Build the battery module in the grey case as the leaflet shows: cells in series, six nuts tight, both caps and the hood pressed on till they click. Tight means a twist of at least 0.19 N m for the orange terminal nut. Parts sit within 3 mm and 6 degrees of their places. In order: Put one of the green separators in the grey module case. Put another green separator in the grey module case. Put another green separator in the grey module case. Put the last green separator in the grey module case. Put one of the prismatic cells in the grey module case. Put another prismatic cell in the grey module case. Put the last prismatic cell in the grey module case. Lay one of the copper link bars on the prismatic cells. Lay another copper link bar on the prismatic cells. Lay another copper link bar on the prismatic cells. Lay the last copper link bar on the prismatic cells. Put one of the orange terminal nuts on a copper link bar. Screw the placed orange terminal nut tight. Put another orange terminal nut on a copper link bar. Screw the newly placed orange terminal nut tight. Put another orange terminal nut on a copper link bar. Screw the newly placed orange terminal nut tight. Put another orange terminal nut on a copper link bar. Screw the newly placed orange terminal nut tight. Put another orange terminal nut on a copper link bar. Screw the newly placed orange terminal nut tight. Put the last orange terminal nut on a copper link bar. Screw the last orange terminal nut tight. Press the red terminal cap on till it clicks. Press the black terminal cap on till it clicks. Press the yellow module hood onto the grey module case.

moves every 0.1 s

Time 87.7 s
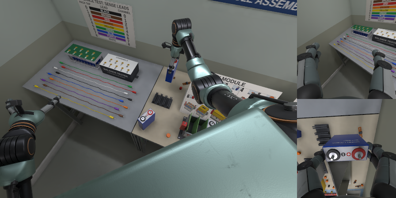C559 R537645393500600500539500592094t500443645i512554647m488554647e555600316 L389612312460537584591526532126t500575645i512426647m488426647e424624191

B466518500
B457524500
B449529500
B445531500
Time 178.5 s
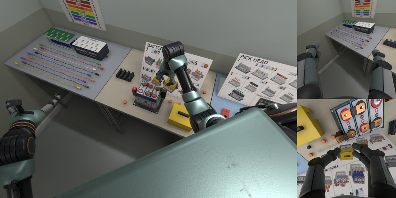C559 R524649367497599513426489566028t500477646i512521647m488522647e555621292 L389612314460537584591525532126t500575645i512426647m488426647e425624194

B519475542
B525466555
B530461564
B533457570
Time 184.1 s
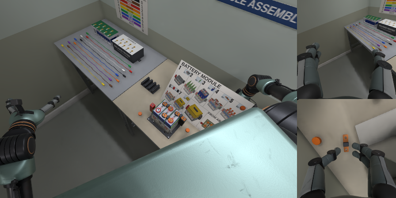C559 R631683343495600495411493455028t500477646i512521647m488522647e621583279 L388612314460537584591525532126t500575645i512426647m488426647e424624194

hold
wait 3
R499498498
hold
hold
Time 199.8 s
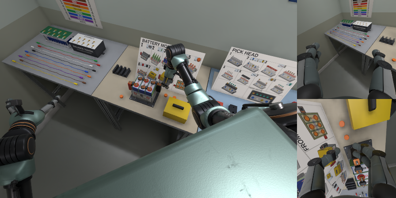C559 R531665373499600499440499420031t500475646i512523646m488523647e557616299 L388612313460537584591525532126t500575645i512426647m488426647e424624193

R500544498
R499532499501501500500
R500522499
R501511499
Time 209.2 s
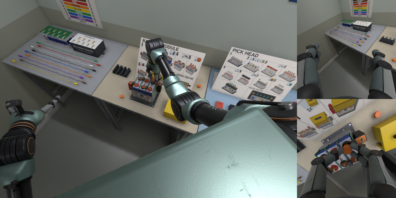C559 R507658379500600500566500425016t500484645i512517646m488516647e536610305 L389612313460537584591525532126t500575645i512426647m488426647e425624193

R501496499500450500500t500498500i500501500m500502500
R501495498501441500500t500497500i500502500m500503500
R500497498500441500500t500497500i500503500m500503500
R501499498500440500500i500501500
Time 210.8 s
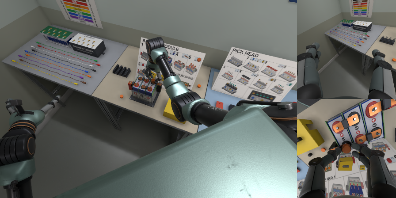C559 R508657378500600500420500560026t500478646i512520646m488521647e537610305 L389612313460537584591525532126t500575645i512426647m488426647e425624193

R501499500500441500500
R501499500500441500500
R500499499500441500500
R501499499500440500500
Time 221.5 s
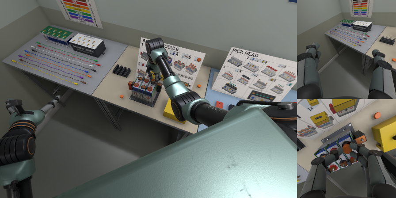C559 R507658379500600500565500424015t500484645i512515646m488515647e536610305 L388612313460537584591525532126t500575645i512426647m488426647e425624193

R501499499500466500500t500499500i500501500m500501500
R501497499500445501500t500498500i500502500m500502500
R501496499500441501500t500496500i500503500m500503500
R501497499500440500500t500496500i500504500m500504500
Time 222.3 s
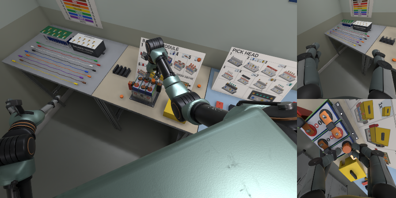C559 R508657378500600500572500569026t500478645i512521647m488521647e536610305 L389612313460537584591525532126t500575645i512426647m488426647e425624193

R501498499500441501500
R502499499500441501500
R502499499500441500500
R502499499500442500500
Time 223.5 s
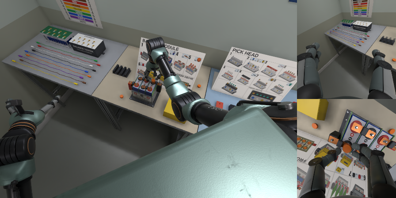C559 R508657379500600500402500481026t500478645i512521647m488521647e537610305 L389612313460537584591525532126t500575645i512426647m488426647e425624193

R500499499500442500500
R500499499500441500500
R500500499500440500500
R500502500500441500500t500503500i500497500m500496500
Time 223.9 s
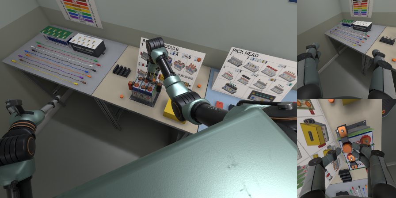C559 R508658379500600500450500414026t500478645i512521647m488521647e537610305 L389612313460537584591525532126t500575645i512426647m488426647e425624193

R500502499500442500500t500505500i500495500m500495500
R500501499500443500500i500495500m500495500
R500500499500461500500t500505500i500495500m500495500
R500499499500483500500t500499500i500495500m500499500
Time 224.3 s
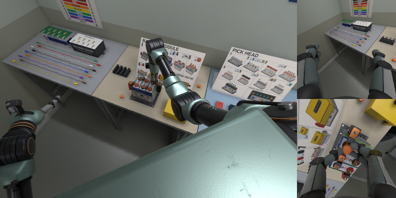C559 R508658379500600500513500401017t500483646i512517647m488516647e537610305 L389612313460537584591525532126t500575645i512426647m488426647e425624193

Rt500503499i500497499m500498499
Rt500506498i500495498m500495498
R501499500500501500500t500508497
R501499499500519500500i500495498
R502499499500542500500i500494498m500495499
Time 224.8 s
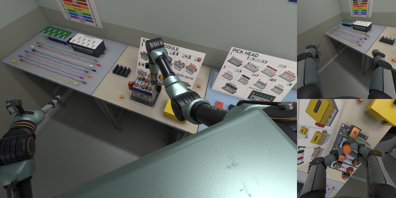C559 R508658379500600500504500400015t500484645i512516647m488516647e536610305 L389612313460537584591525532126t500575645i512426647m488426647e425624193

R502499499500555500500t500507498m500494498
R502499499500558500500i500493498
R501499499500560500500t500508497i500492497m500493497
R501499498500559500500t500509497m500492498
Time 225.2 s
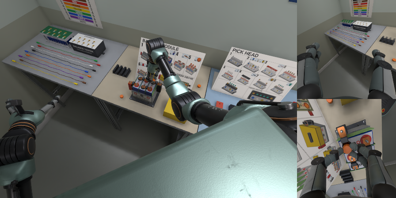C559 R508658379500600500430500429015t500484645i512516647m488516646e537610305 L389612313460537584591525532126t500575645i512426647m488426647e425624193

R501499498500559500500
R501500498500559500500m500493498
R501500498500560500500
R501499498500559500500
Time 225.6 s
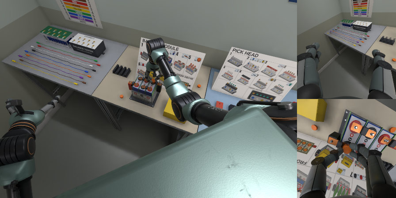C559 R508658379500600500400500506015t500484645i512516647m488515647e537610305 L389612313460537584591525532126t500575645i512426647m488426647e425624193

R500499499500559500500
R500500499500560500500
R500499499500559500500
R500499499500558500500
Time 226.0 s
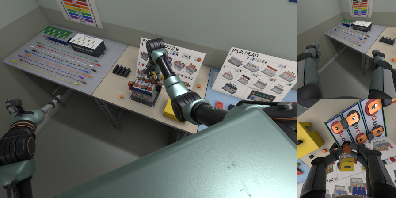C559 R508658378500600500438500579015t500484645i512515647m488515647e537610305 L388612313460537584591525532126t500575645i512426647m488426647e425624193

R500500499500560500500
R500500499501560500500
R500499499501559500500
R500499500500560500500
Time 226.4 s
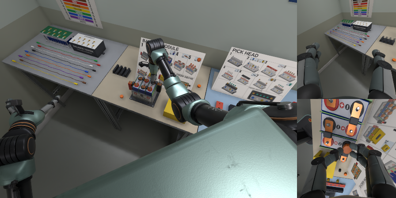C559 R508658378500600500519500598015t500484645i512515646m488515647e537611305 L388612313460537584591525532126t500575645i512426647m488426647e425624193

R500500500500560500500
R500500500500559500500
R500499500500560500500
R500499500500560500500
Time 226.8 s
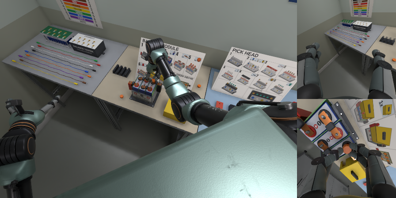C559 R507658378500600500587500550014t500484645i512515646m488515647e537610305 L389612313460537584591525532126t500575645i512426647m488426647e425624193

R501500500500559500500
R501500500500558500500
R501499500500559499500
R501499500500560499500
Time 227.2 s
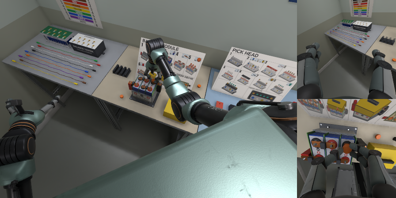C559 R507658379500600500594500467014t500484645i512515646m488515647e536610305 L389612313460537584591525532126t500575645i512426647m488426647e425624193

R501500500500559500500
R501499500501533500500t500505498i500496499m500497499
R501499499500489500500t500499500i500499500m500499500
R501498499500455500500t500498500i500502500m500501500
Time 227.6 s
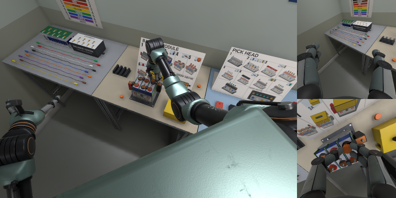C559 R507658379500600500574500433016t500483645i512516647m488515647e536610305 L389612313460537584591525532126t500575645i512426647m488426647e425624193

R501496499500443500500t500497500i500503500m500503500
R501496499500440500500t500496500i500504500m500504500
R500498498500441500500t500497500m500505500
R500499498500441500500t500498500m500503500
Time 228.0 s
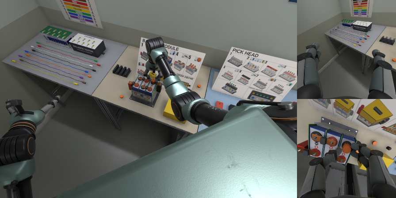C559 R508657379500600500600500509023t500479646i512519647m488519647e536610305 L389612313460537584591525532126t500575645i512426647m488426647e425624193

R501499498500440500500
R501498498500441501500
R501499498500441501500
R502499499500442500500
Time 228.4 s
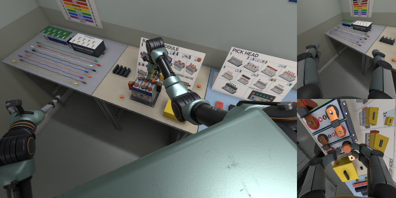C559 R508657378500600500558500582025t500479646i512520647m488520647e537610305 L389612313460537584591525532126t500575645i512426647m488426647e425624193

R502499499500441500500
R501499499500441500500
R501499499500440500500
R501499499500441500500
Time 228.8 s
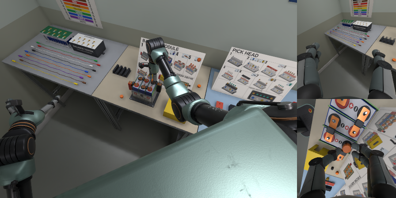C559 R508657378500600500476500597025t500479646i512520647m488521647e537610305 L389612313460537584591525532126t500575645i512426647m488426647e425624193

R501499499500442500500
R501499500500440500500
R501499500500440500500
R501498500500441500500
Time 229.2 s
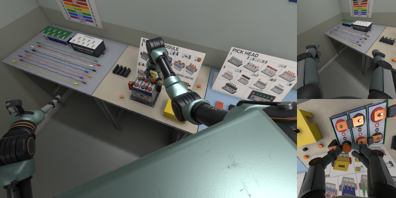C559 R508657379500600500411500546025t500479646i512520647m488521647e537610305 L389612313460537584591525532126t500575645i512426647m488426647e425624193

R501499500500440500500
R501499500500441500500
R501499499500441500500
R501499499500440500500
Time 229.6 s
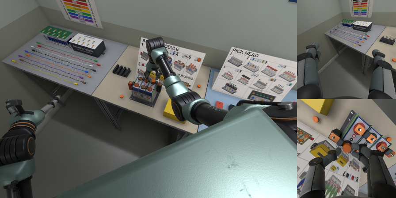C559 R508657379500600500407500464025t500479646i512520647m488521647e537610305 L389612313460537584591525532126t500575645i512426647m488426647e425624193

R500500499500441500500
R500501500500441500500
R500502499500440500500t500505500i500494500m500494500
R500502499500440500500
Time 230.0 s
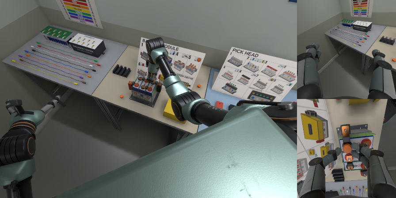C559 R508658379500600500466500406023t500479646i512519647m488520647e537610305 L389612313460537584591525532126t500575645i512426647m488426647e425624193

R500501499500447500500t500505500i500494500m500494500
R500499499500469500500t500505500m500499500
Rt500503499i500496499m500497499
Rt500507497i500494497m500494497
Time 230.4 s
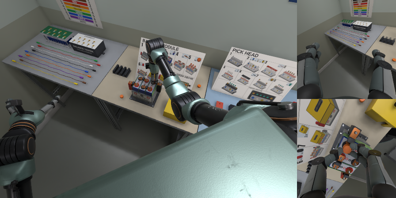C559 R508658379500600500514500401016t500483646i512516648m488516647e537610305 L389612313460537584591525532126t500575645i512426647m488426647e425624193

Rt500510495i500491496m500491496
R501500499500507500500t500509496m500492497
R501500499500527500500t500510496
R501499499500546500500t500509497m500492498
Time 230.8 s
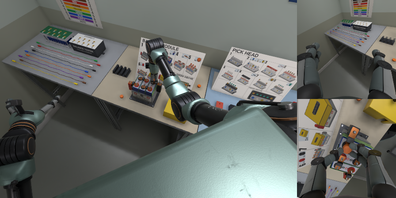C559 R508658379500600500499500400014t500484645i512515646m488515646e536610305 L389612313460537584591525532126t500575645i512426647m488426647e425624193

R502499499500555500500
R501500499500557500500
R501500499500557500500
R501500499500558500500
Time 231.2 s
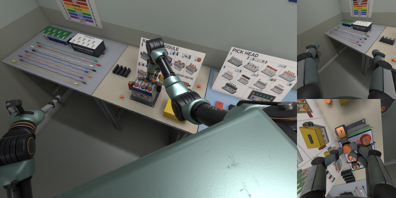C559 R508658379500600500428500431014t500484645i512515646m488515647e537610305 L389612313460537584591525532126t500575645i512426647m488426647e425624193

R501500499500557500500
R501500499500556500500
R501500499500557500500
R501500499500556500500
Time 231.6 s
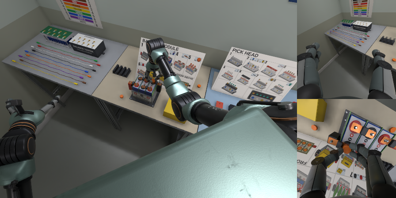C559 R508658379500600500400500506014t500484645i512515646m488515647e537610305 L388612313460537584591525532126t500575645i512426647m488426647e425624193

R501500499500557500500
R500500499500557500500
R500500499500557500500
R500500499500556500500
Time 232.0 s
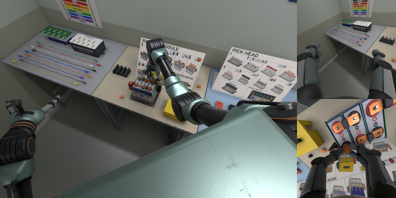C559 R508658379500600500436500577014t500484645i512514646m488515647e537610305 L388612313460537584591525532126t500575645i512426647m488426647e425624193

R500500499500557500500
R500500499500556500500
R500500499500557500500
R500500499501557500500
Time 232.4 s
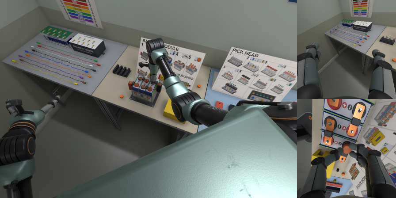C559 R508658378500600500512501599014t500484645i512514646m488515647e537610305 L388612313460537584591525532126t500575645i512426647m488426647e425624193

R500500500500557500500
R500499500500550500500
R501499500500530500500
R501500499t500507498i500497500m500494498
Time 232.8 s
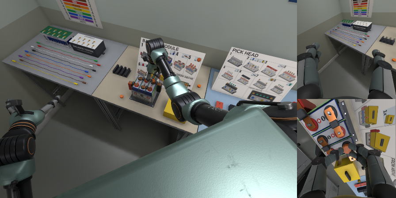C559 R507658379500600500571500571011t500485645i512512645m488514647e537610305 L389612313460537584591525532126t500575645i512426647m488426647e425624193

Rt500504498i500500501m500496498
hold
R501501499500495500500t500503499m500497499
R502501499500480500500t500501500m500499500
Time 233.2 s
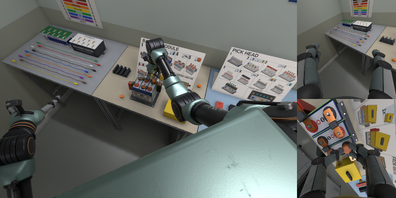C559 R507658379500600500570500571011t500485645i512512646m488514646e537610305 L389612313460537584591525532126t500575645i512426647m488426647e425624193

R502500498500466500500t500499500i500501499m500501500
R502498498500459500500t500498500i500502499m500503500
R502498499500458500500t500496500i500503499m500505500
R501500500500458500500t500495500i500505500m500506500
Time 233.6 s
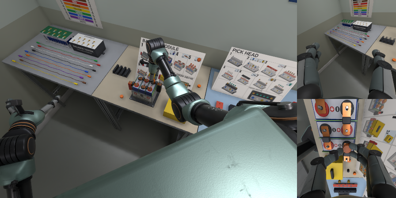C559 R508658378500600500525500597016t500483645i512514645m488517646e537611305 L388612313460537584591525532126t500575645i512426647m488426647e425624193

R501502499500458500500i500505501
R501503499500458500500i500504501
R501504499500463500500t500503501i500497501m500496500
R501502499500479500500
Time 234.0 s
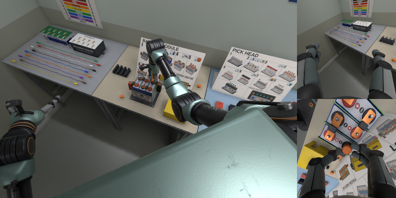C559 R508659378500600500468500595023t500480645i512519646m488520646e537611305 L389612313460537584591525532126t500575645i512426647m488426647e425624193

R501500499500492500500t500504500
Rt500499500i500495500m500496500
Ri500499499m500496500
Rt500502499i500498499m500499500
Rt500516494i500489496m500491497
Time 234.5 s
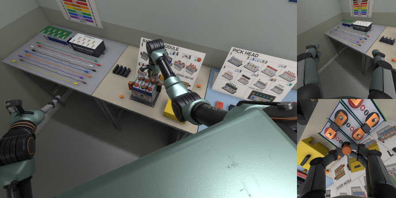C559 R508659378500600499461501592018t500481646i512516647m488515647e537610305 L389612313460537584591525532126t500575645i512426647m488426647e425624193

Rt500526488i500481492m500484493
Rm500483492
Ri500482492
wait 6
R500498500
hold
Rt500523489m500483493
Rt500526486i500479491m500480491
Rt500529484i500477489m500478489
Rt500531482i500475488m500476488
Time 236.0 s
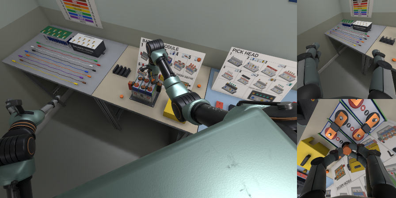C559 R508660378500600499461501592013t500484645i512514646m488514646e537611305 L389612313460537584591525532126t500575645i512426647m488426647e425624193

R501498500501514500500
R500498500501532500500
R500498500500542500500i500477489
R500498500500543500500
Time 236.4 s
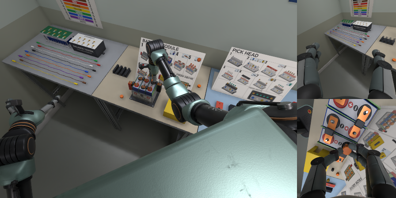C559 R508660378500600500496500600013t500484645i512513646m488514646e537611305 L389612313460537584591525532126t500575645i512426647m488426647e425624193

R501498499500536500500
R501498499500525500500
R501498499500515500500
R501498499500508500500
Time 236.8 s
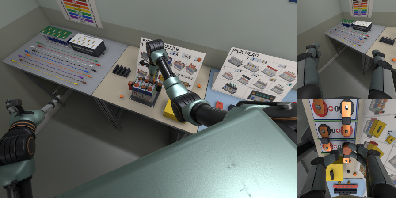C559 R508659378500600500534500594012t500484645i512512646m488514646e537611304 L389612313460537584591525532126t500575645i512426647m488426647e425624193

hold
hold
R501499500t500521490i500485494m500484493
Rt500505498i500496499m500496499
Rt500499500i500501500m500501500
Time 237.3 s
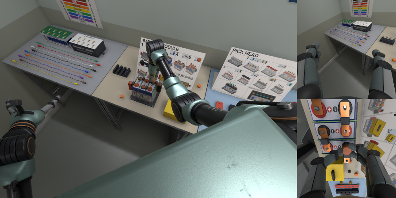C559 R508659379500600500536500593014t500483645i512513646m488515646e537611305 L389612313460537584591525532126t500575645i512426647m488426647e425624193

R502498499t500498500i500502500m500502500
R502492499t500497500i500504500m500503500
R502485499t500501500i500500499m500499500
R502476498500498500500t500496500i500507500m500505500
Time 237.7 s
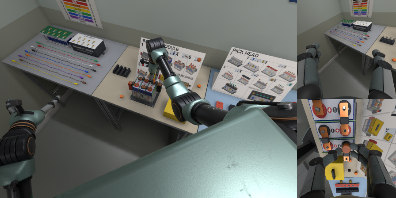C559 R508657378500600500536500593020t500480645i512516646m488517646e537610305 L389612313460537584591525532126t500575645i512426647m488426647e425624193

R507472496500493500500i500507500m500505500
R523477493502478500500i500507501m500506500
R540488488504463500500t500498500
R552499485503452500500i500502500
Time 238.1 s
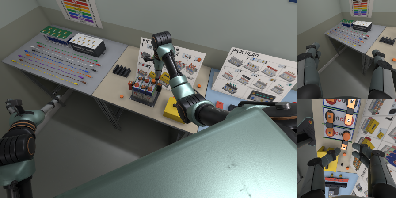C559 R517648376499600503508497600029t500476645i512522647m488523646e545613303 L389612313460537584591525532126t500575645i512426647m488426647e425624193

R557506484501449499500
R555517485498449498500
R547529487496452498500
R536543490496457498500
